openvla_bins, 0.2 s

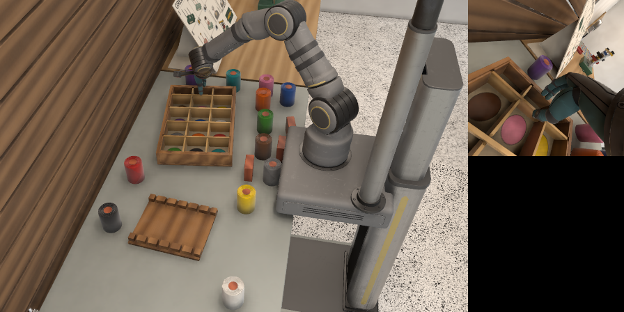R -111 -233 1638, -2 70 72, 3 -72 70, 32, tips 12 17 104, 17 62 105, 4 62 105. Base. Camera 1878, 0 -70 -71

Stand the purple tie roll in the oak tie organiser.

117 97 143 128 125 124 196 128 122 128 128 134 128 128 135 128 128 128 128
